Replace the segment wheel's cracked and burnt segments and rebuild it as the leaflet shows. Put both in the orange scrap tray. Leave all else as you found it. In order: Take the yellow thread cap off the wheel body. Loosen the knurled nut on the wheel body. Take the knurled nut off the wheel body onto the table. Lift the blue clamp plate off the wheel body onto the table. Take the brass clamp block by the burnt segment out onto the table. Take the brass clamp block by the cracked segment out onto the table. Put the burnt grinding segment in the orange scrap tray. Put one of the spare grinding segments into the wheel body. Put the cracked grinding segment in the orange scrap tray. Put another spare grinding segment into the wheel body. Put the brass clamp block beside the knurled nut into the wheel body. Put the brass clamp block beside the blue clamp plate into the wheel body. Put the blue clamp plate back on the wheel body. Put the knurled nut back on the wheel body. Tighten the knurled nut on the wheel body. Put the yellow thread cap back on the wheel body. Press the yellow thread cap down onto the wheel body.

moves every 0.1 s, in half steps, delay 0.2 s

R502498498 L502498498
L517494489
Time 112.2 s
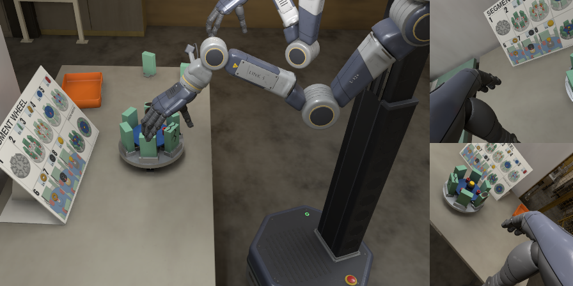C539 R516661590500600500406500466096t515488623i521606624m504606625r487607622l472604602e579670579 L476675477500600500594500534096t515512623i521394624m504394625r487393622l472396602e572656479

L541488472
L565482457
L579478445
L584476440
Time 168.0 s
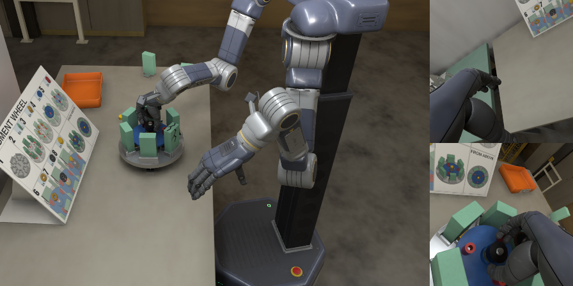C539 R456712529500600499429501570044t515517625i524576626m506576625r490540566l479539559e512691573 L509676428500600500597500522096t515512623i521394624m504394625r487393622l472396602e561690458

R502498500500496500500i500494500m500495500
R502498502500494502500t500505500i500494500m500495500
R501498504500490502500t500505500i500494500m500495500
R503498503500484500500t500504499i500498499m500498499
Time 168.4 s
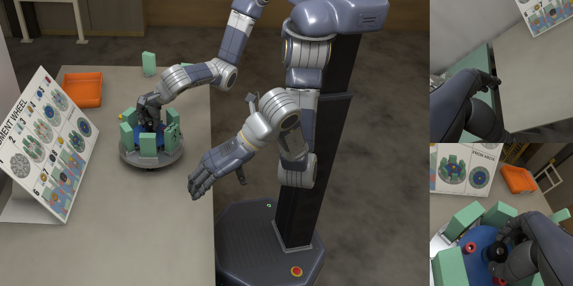C539 R456712528500600500427500568034t515522625i524571626m506572625r490540566l479539559e512691573 L509676428500600500597500522096t515512623i521394624m504394625r487393622l472396602e561690458

R502500502500464500500t500512497i499495498m500496498r500500498l500500498
R502500502500442500500t500520494i499491497m500492497r500500497
R502500502500420500500t500522494i499490498m500490497l501500497
R502500502498402500500t500522494i499489498m500490497r500500497
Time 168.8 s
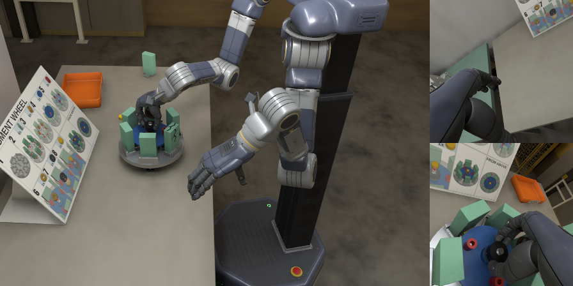C539 R456712529500600500414500551031t516524625i524569625m506570625r490541565l479539558e513693576 L509676428500600500597500522096t515512623i521394624m504394625r487393622l472396602e561690458

R501498504498396500500r500500497l501501498
R502500502500396500500l500500498
R502500502500396500500i498489497r500500497l500500498
R502500502500396500500
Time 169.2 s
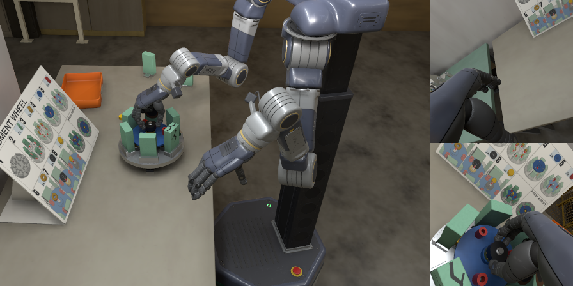C539 R456712529501600500402501480030t516524624i524568626m506570625r490540561l479540555e522697589 L509676428500600500597500522096t515512623i521394624m504394625r487393622l472396602e561690458

R500500502498396500500r500501497l500501498
R500500502498394500500
R500500502498394500500
R500500502498394500500r500501498l500501498
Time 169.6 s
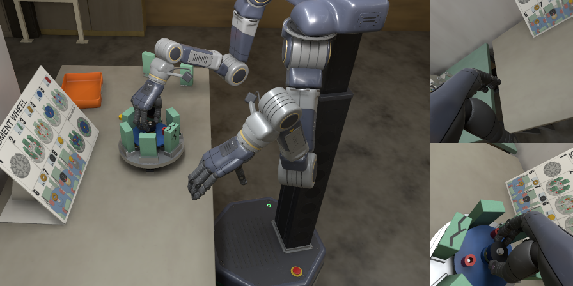C539 R456712529501600501446501416030t516524625i524568625m506570625r490541558l479540553e522698593 L509676428500600500597500522096t515512623i521394624m504394625r487393622l472396602e561690458

R500500502500394498500
R500500500500394498500
R500500500500394498500
R500500500500394498500
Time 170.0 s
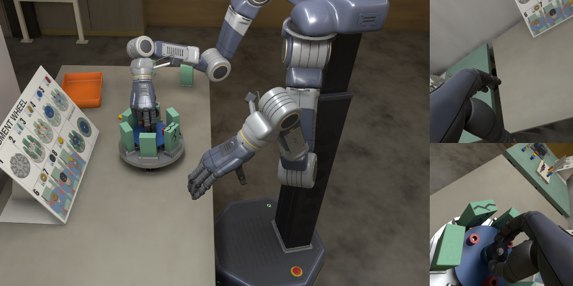C539 R456712529500600501524501403030t516524625i524568625m506569625r490542556l478541551e507693591 L509676428500600500597500522096t515512623i521394624m504394625r487393622l472396602e561690458

R502500500500394500500
R502500500500396500500
R502498498500404498500e429424479
R502498498502412498500e428412491
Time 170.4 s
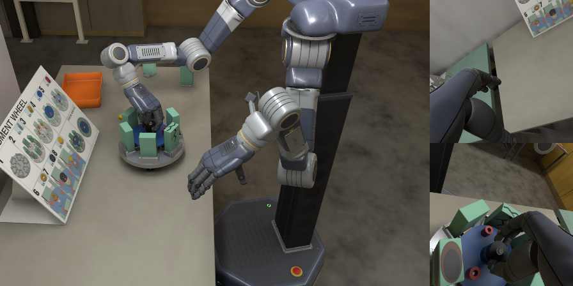C539 R456712529499600500587501451030t517524625i524568625m506569625r490542556l478541551e489681586 L509676428500600500597500522096t515512623i521394624m504394625r487393622l472396602e561690458

R502500500502434500500t497522493r499501500e449428489
R502500502500470500500
hold
hold
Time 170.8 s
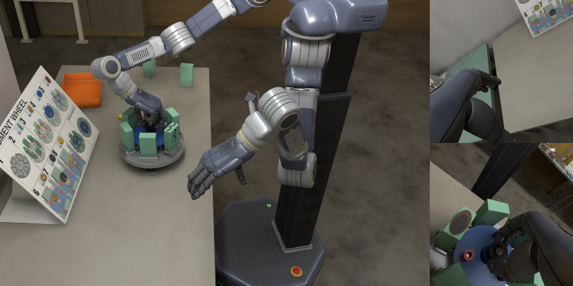C539 R456712529499600500600501505030t517524624i524568625m506569625r490542556l478541551e476665583 L509676428500600500597500522096t515512623i521394624m504394625r487393622l472396602e561690459

hold
R502498500502502498500t499511498i499495499m500495499
R502498498502504500500t501500500i500499500m500499500e494492501
R502498498500506500500t500498500i500501500m500501500e492492507
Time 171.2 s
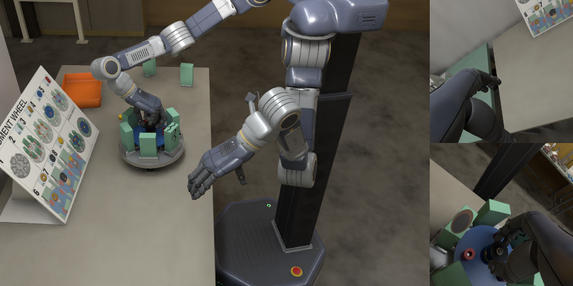C539 R456712529500600500600500505030t516524624i524568625m506569625r489543556l478541551e475664583 L509676428500600500597500522096t515512623i521394624m504394625r487393622l472396602e561690459

R502498500500512500500t500498500i500503500m500503500e496496509
R502498502502534500500t499497500i500504500m500504500
R502498502502556500500t499495500i499506500m500505500r500499502l500499501
R501500504500578500500r501497503l501498505
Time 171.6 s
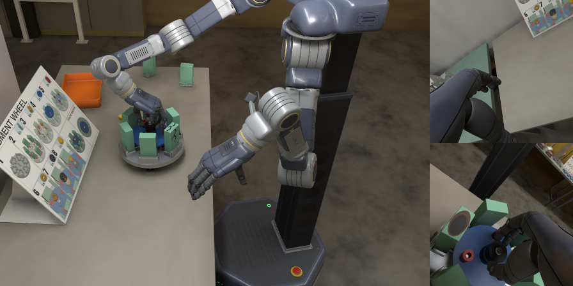C539 R456712528500600500600500497035t517521625i525571626m506572625r489543556l478541551e474664585 L509676428500600500597500522096t515512623i521394624m504394625r487393622l472396602e561690458

R501500504500594500500t499498500r500498506l501499504
R501498504500598500500m500501500r500499504e550558562
R502498502500598500500l500500503
R504498501500600500500r500500502l500500503
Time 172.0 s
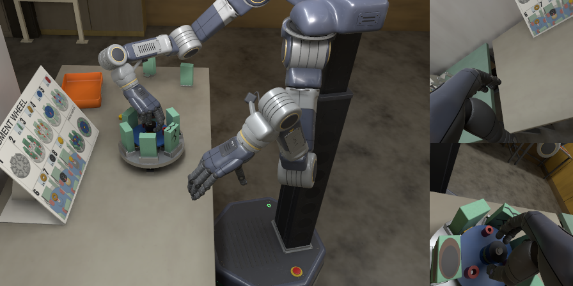C539 R456712529500600501579501438044t516517625i524576626m506576625r490540561l479540555e481674595 L509676428500600500597500522096t515512623i521394624m504394625r487393622l472396602e561690459

R503498503500600500500e586562518
R502500502500598500500r500500502l500500502
R502500500500598500500r500500502
R502498502500600500500r500500502
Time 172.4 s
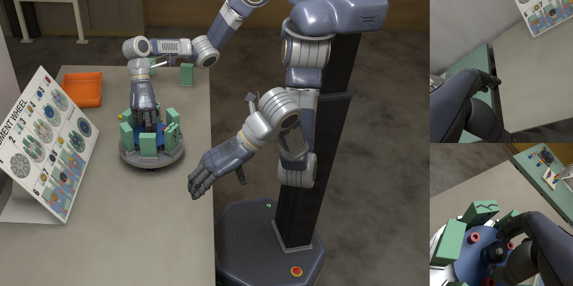C539 R456712529501600501514501401044t515517625i524577626m506576625r490540563l478540558e497687604 L509676428500600500597500522096t515512623i521394624m504394625r487393622l472396602e561690458

R502500502500600500500r500500502
R502500500502598502500l501499501
R504500499502598500500
R504502499502598500500
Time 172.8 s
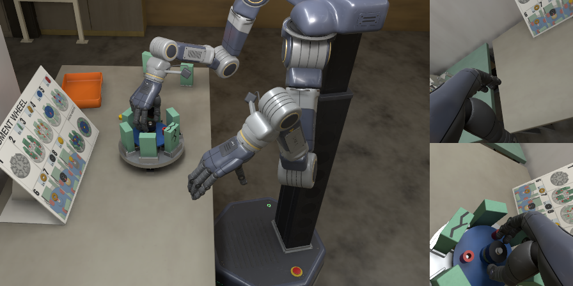C539 R456711529501600500441500420044t515517625i524577626m506576625r490540566l478540559e514695602 L509676428500600500597500522096t515512623i521394624m504394625r487393622l472396602e561690458

R502502500502600500500
R502500500502600500500
R502500500502592500500
R502498500502558500500
